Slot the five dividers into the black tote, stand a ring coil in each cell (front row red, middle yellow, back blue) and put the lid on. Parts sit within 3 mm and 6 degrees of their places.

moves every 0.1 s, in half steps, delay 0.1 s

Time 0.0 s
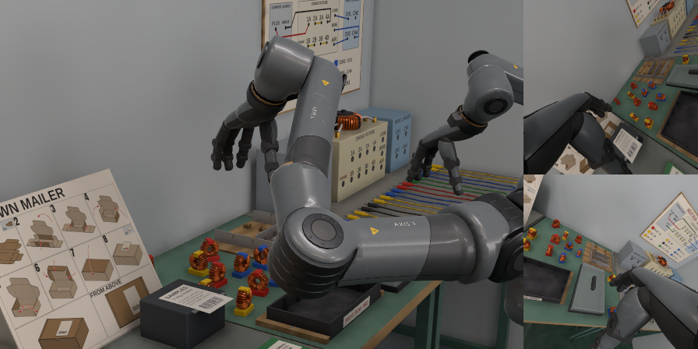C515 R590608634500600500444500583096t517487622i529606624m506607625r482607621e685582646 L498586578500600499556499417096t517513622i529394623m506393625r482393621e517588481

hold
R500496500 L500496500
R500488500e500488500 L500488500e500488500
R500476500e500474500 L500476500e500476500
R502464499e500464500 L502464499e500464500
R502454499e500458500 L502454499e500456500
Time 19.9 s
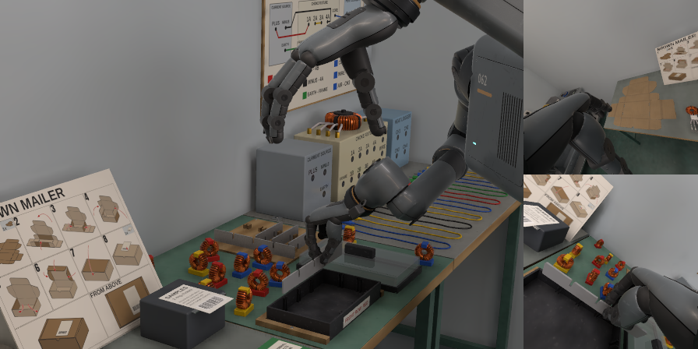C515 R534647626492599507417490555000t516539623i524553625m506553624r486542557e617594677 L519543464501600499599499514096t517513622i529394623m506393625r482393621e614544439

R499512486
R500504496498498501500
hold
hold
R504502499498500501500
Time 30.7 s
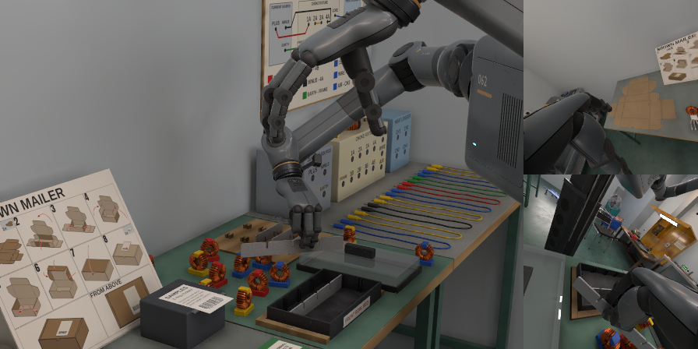C515 R531645642504600492546491412000t517539623i524554624m506551624r487542556e584560691 L519543464501600499599499514096t517513622i529394623m506393625r482393621e614544439

R548500399499440498500
R546502404500442500500
R536512428500456500500
R521522455499474498500
R511516478499488498500
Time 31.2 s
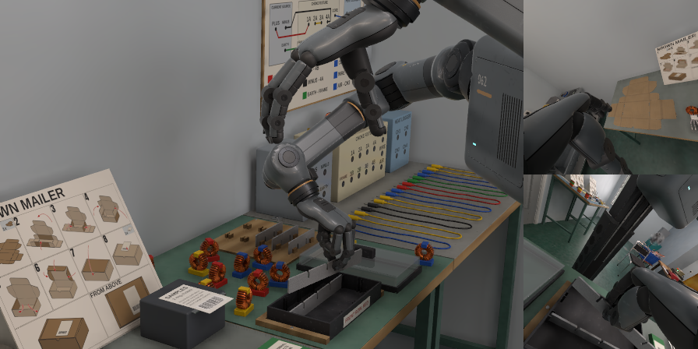C515 R543647619508600495583491445000t517539623i524554624m506551624r486542556e574571685 L519543464501600499599499514096t517513622i529394623m506393625r482393621e614544439

hold
hold
R500500500
R500502500498498501500
R503506501496492501500
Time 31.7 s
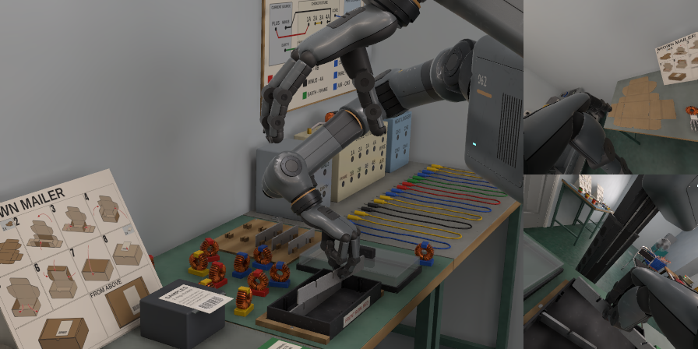C515 R544648618508600495585490447000t517539623i524554624m506551624r486542556e574572685 L519543464501600499599499514096t517513622i529394623m506393625r482393621e614544439

R506512504496486501500
R507514506496484501500
R505512507494484502500
R504508505496490501500
hold
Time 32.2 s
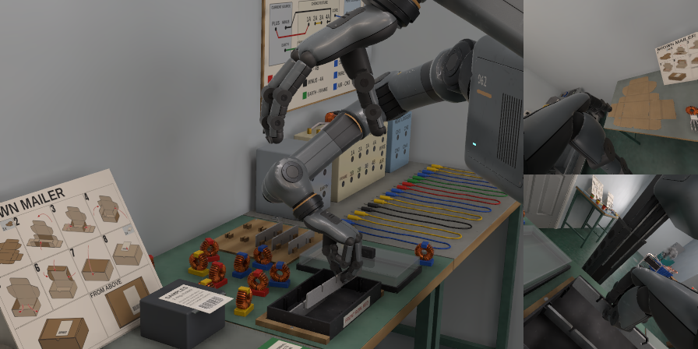C515 R545651619508599492591489459000t517539623i524554624m506551624r486542556e574573684 L519543464501600499599499514096t517513622i529394623m506393625r482393621e614544439

R500500500
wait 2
R500502500
R498504501500498500500
R500510500
R500516500
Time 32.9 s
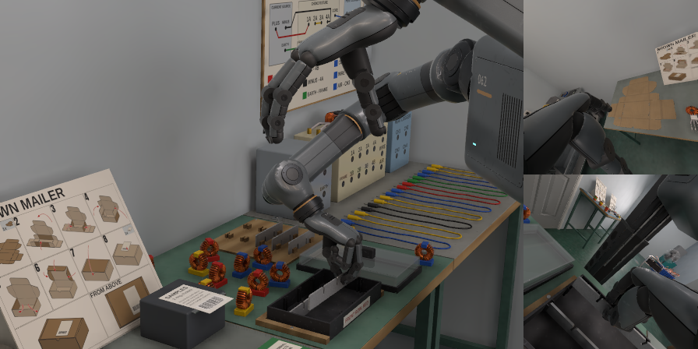C515 R545652619508599492591489460000t517539623i524554624m506551624r486542556e573574683 L519543464501600499599499514096t517513622i529394623m506393625r482393621e614544439

R501512504
R502506506
R503504503502500499500
R502506499503500497500
R500514500503500497500
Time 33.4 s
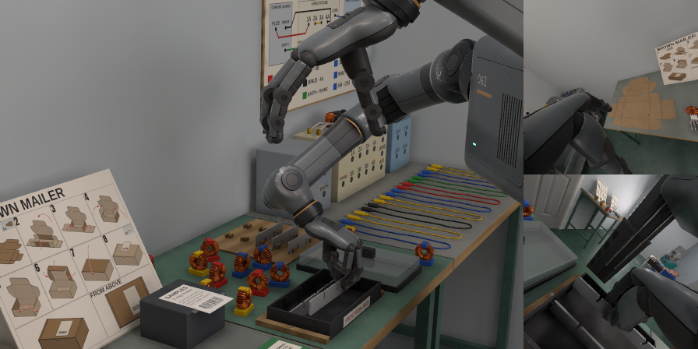C515 R546655619509599492591489460000t517539623i524553624m506551624r486542556e573575683 L519543464501600499599499514096t517513622i529394623m506393625r482393621e614544439

R499522498504500499500
R499524498
R500522500
R500520500
R500514500
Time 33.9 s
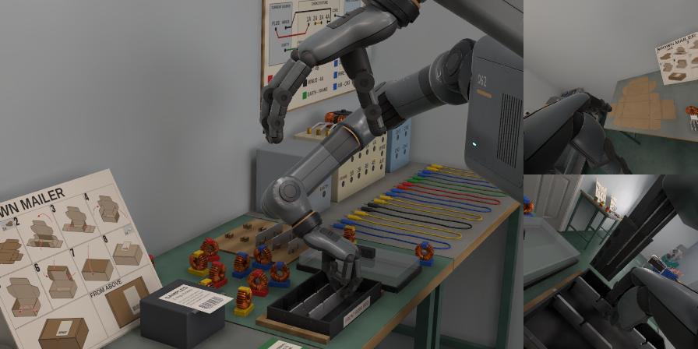C515 R545661619510599494591489460000t517539623i524554624m506551624r486542556e572579681 L519543464501600499599499514096t517513622i529394623m506393625r482393621e614544439

R500508500
hold
hold
Rt502517494i499491496m500491495
R500502500t501506499i500497499m500497499
Rt500499500i500501500m500501500
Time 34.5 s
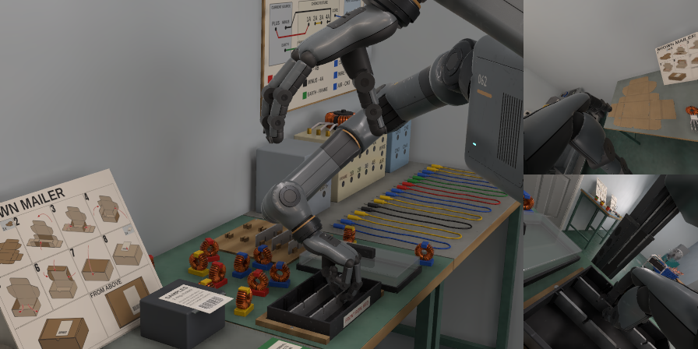C515 R545662619510599494591489460000t517539623i524554624m506551624r486542556e572579680 L519543464501600499599499514096t517513622i529394623m506393625r482393621e614544439

R500500500t500499500
R500498500t500498500i500502500m500502500
R500492500i500502500m500502500
R500468500t500495500i501507500m500508500r500499502
R500446504t500490500i501510500m500512500r500499505
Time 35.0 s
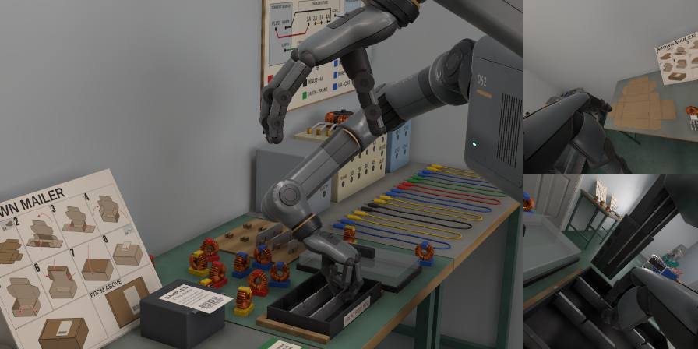C515 R545659619510599494591489460005t517535623i524557624m506555624r487542557e572578681 L519543464501600499599499514096t517513622i529394623m506393625r482393621e614544439

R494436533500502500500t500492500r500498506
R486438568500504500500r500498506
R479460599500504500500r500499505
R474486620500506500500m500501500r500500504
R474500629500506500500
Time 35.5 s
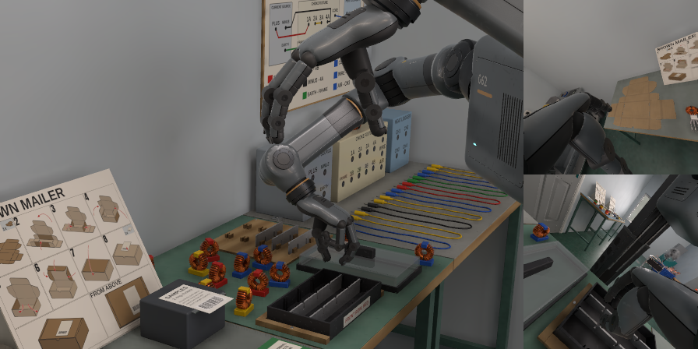C515 R541647639509599494589489457022t517527623i525566624m506566624r487540565e578563688 L519543464501600499599499514096t517513622i529394623m506393625r482393621e614544439

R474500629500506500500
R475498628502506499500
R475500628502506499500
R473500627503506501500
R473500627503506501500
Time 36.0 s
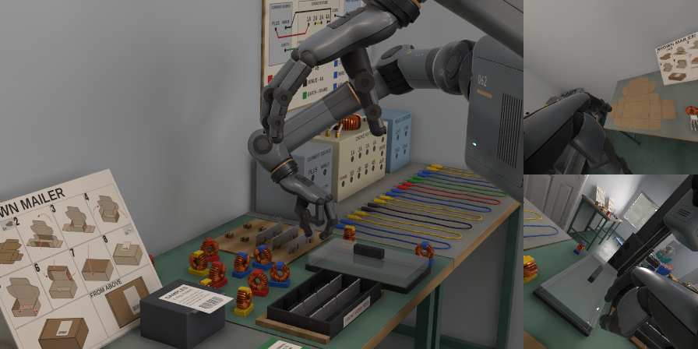C515 R533647675509599493587489451022t517527623i525566624m506566624r487540566e579560689 L519543464501600499599499514096t517513622i529394623m506393625r482393621e614544439

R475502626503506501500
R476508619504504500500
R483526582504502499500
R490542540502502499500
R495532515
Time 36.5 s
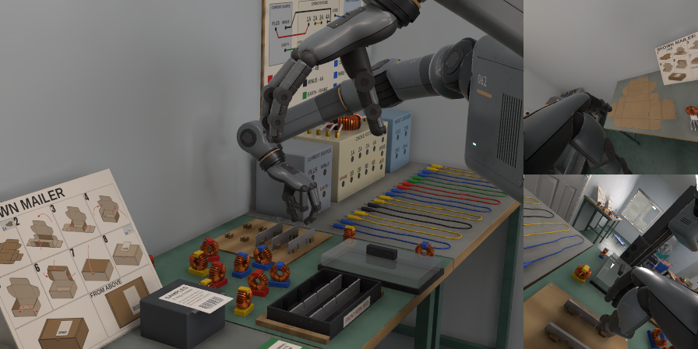C515 R528652701509599493584489447022t517527623i525566624m506566624r487540566e570569684 L519543464501600499599499514096t517513622i529394623m506393625r482393621e614544439

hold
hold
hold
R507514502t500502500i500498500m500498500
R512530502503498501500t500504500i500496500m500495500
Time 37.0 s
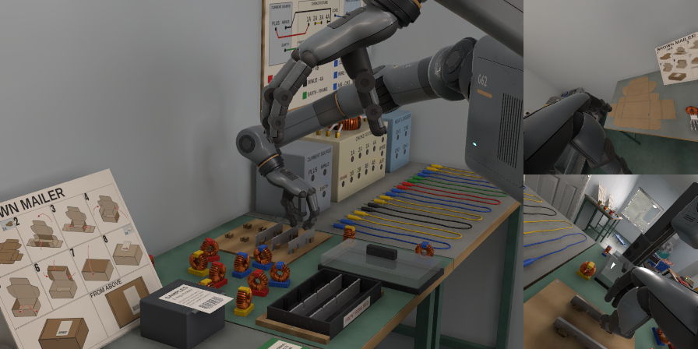C515 R528654701509599494584490447022t517527623i525566624m506566624r487540566e569570683 L519543464501600499599499514096t517513622i529394623m506393625r482393621e614544439

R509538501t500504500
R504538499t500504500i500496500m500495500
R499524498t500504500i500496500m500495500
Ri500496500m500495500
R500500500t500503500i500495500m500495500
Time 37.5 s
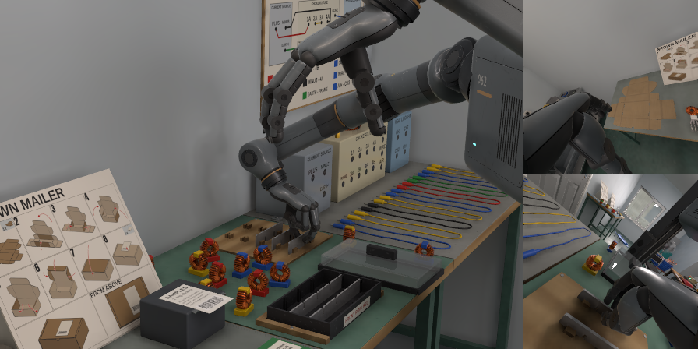C515 R529661701508600495585490448009t517533623i525560625m506558625r487540566e568574681 L519543464501600499599499514096t517513622i529394623m506393625r482393621e614544439

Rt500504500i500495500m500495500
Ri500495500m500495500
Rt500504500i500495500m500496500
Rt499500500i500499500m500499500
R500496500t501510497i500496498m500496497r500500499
